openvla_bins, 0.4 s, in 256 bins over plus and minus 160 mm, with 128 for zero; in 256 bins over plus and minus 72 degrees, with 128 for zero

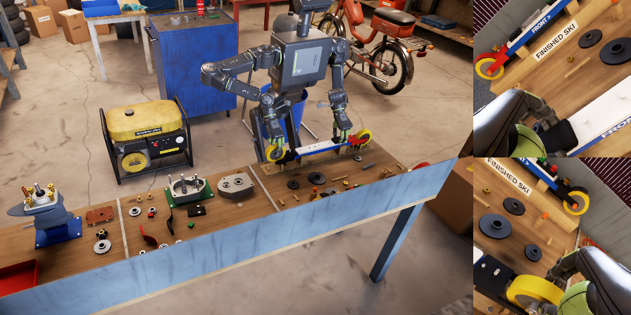R 188 -55 1564, -1 77 64, 37 59 -72, 19, tips 16 29 124, 24 63 125, 6 63 125, -10 43 56, -22 42 51. L 521 -96 1693, 0 79 62, -36 -58 73, 32, tips 14 -22 124, 23 -69 125, 7 -69 124, -10 -43 56, -22 -41 51. Base. Camera 1089, 1 -77 -64

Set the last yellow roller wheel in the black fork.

128 128 128 128 128 128 10 127 128 127 128 128 128 128 128 128 128 128 128 128 128 128 128 125 126 127 128 128 45 126 141 136 129 120 131 128 120 132 128 128 128 128 128 128 128 128 128
